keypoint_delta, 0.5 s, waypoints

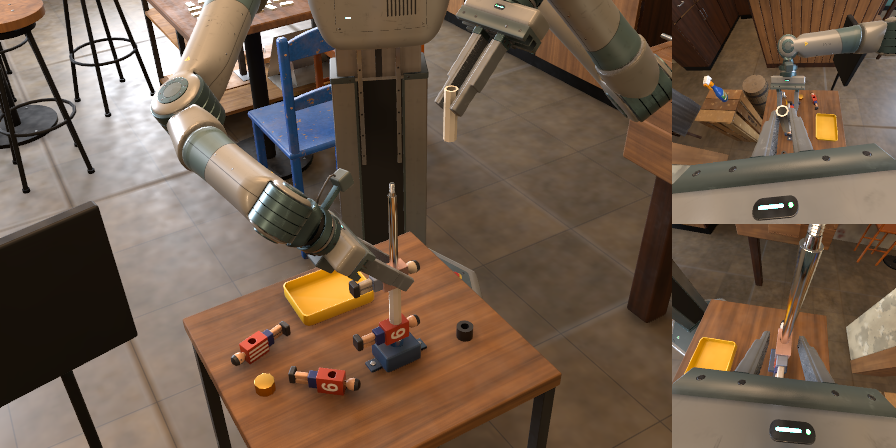R 43 782 930, 61 72 32, 46 0 -89, 52. L 139 525 1007, -57 67 -47, -64 0 77, 20. Base. Camera 978, -4 59 81, 100 6 0

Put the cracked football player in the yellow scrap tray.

R501500500524500454476500547 L500500500512500485487500515 B500500500
